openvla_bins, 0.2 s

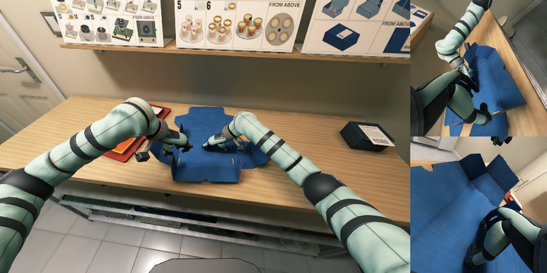R 40 70 648, -1 70 72, -98 -14 12, 27, tips 10 12 91, 13 67 91, 5 36 62. L -90 56 498, -13 62 78, -93 20 -31, 17, tips 13 -17 91, 14 -56 91, 5 -37 57. Base. Head 0 39. Camera 513, 0 -70 -72

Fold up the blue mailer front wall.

128 128 128 128 128 128 60 128 133 126 128 126 127 128 128 126 143 132 115 129 112 103 97 127 130 128 128 124 128 128 128 131 128 128 128 128 128
